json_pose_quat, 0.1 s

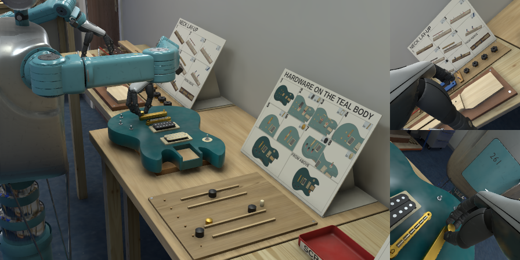R 421 -49 947, 0 -1 -100, -100 2 0, 13, tips 15 32 124, 25 59 126, 7 61 125. L 420 318 1049, 0 0 -100, -100 0 0, 96, tips 15 12 123, 21 -106 124, 4 -106 125. Base. Camera -293 -1509 1612, 49 77 -41, 85 -53 1
{"right": {"position": [0.421, -0.049, 0.947], "rotation": [0.002, 0.701, -0.713, 0.004], "gripper": 0.013, "thumb": [0.015, 0.032, 0.124], "index": [0.025, 0.059, 0.126], "middle": [0.007, 0.061, 0.125]}, "left": {"position": [0.420, 0.318, 1.049], "rotation": [0.001, -0.707, 0.707, -0.002], "gripper": 0.096, "thumb": [0.015, 0.012, 0.123], "index": [0.021, -0.106, 0.124], "middle": [0.004, -0.106, 0.125]}, "base": [0.000, 0.000, 0.000]}

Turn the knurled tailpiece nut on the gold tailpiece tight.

{"right": {"rotation": [0.002, 0.661, -0.750, 0.004], "gripper": 0.011, "thumb": [0.015, 0.035, 0.124], "index": [0.024, 0.057, 0.125], "middle": [0.006, 0.060, 0.125]}, "left": {"position": [0.420, 0.318, 1.048]}}
